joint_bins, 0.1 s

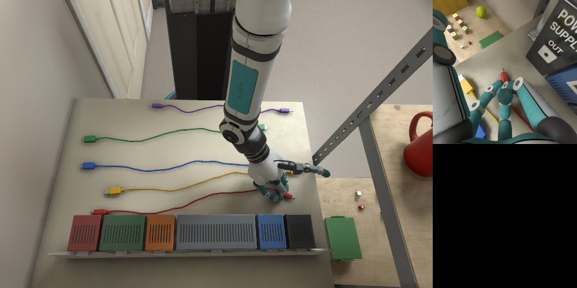R joints 5 71 105 -52 -41 149, 603 87 22, 50 48 -72, -1 -83 -56, 88, tips 0 -119 127, -10 4 128, 8 14 149, 13 -17 93, -10 -2 146. Torso joints 897. Base. Camera 768 -174 756, -41 13 -90, 19 98 6

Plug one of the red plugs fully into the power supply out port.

128 128 130 130 127 126 118 128 128 128 128 128 128 128 128 128 128 128 128 128 128 128 128 128 128 128
